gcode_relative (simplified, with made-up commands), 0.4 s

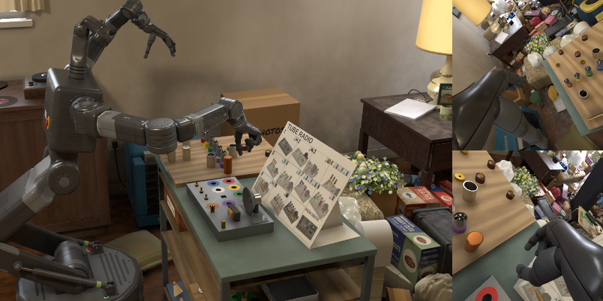R 616 -317 144, -2 1 -100, 92 39 -1, 17, tips 15 24 124, 15 69 124, 7 44 74, -10 40 66, -21 39 60. L 434 192 404, 0 0 -100, -100 0 0, 96, tips 15 12 123, 21 -106 124, 4 -106 125, -13 -107 122, -28 -104 102. Base. Camera -180 -2182 1006, 33 86 -39, 93 -36 1

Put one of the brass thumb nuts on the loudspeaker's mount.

T1 G91 G1 X28.3 Y91.2 Z-9.0 A-4.5 B-2.1 C7.9 S21.7
T1 M100 (thumb) -0.5 -10.0 2.9
T1 M100 (index) -1.3 10.5 3.0
T1 M100 (middle) -1.0 0.0 2.5
T1 M100 (ring) 0.1 0.1 1.0
T1 M100 (little) -0.2 -0.5 1.6
T2 G91 G1 X-0.1 Y0.7 Z-0.1
